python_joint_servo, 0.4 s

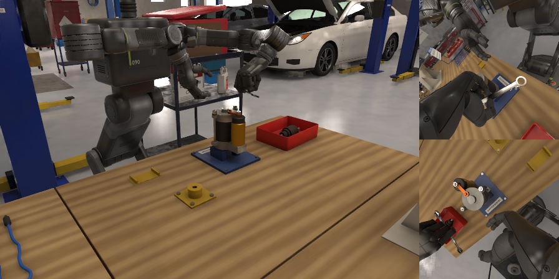R joints 97 27 -92 125 -102 63 11, 354 76 1055, 12 90 -43, 17 -44 -88, 59, tips 15 10 124, 24 84 125, 6 84 125, -10 40 66, -21 39 60. L joints 85 43 -79 82 120 -87 -75, 460 175 1017, 0 0 -100, 42 91 0, 2, tips 18 -34 107, 19 -56 107, 7 -44 64, -10 -42 58, -22 -41 52. Torso joints 325. Base. Camera 1147 -740 1312, -64 66 -39, 72 69 -2
right.servo_j([1.698, 0.470, -1.598, 2.174, -1.773, 1.104, 0.193])
right.gripper.move(0.059)
right.move_thumb(0.015, 0.010, 0.124)
right.move_index(0.024, 0.084, 0.125)
right.move_middle(0.006, 0.084, 0.125)
right.move_ring(-0.010, 0.040, 0.066)
right.move_little(-0.021, 0.039, 0.060)
left.servo_j([1.481, 0.756, -1.374, 1.433, 2.102, -1.518, -1.317])
left.gripper.move(0.002)
left.move_thumb(0.018, -0.034, 0.107)
left.move_index(0.019, -0.056, 0.107)
left.move_middle(0.007, -0.044, 0.064)
left.move_ring(-0.010, -0.042, 0.058)
left.move_little(-0.022, -0.041, 0.052)
torso.move(0.325)
base.move(0.000, 0.000, 0.000)

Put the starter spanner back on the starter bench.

right.servo_j([1.796, 0.582, -1.565, 2.108, -1.412, 1.315, -0.517])
right.gripper.move(0.060)
right.move_thumb(0.015, 0.009, 0.124)
right.move_ring(-0.010, 0.040, 0.065)
left.servo_j([1.484, 0.815, -1.355, 1.348, 2.058, -1.432, -1.175])
left.gripper.move(0.001)
left.move_thumb(0.018, -0.036, 0.105)
left.move_index(0.019, -0.053, 0.106)
left.move_middle(0.007, -0.045, 0.064)
left.move_ring(-0.011, -0.042, 0.058)
left.move_little(-0.021, -0.040, 0.053)
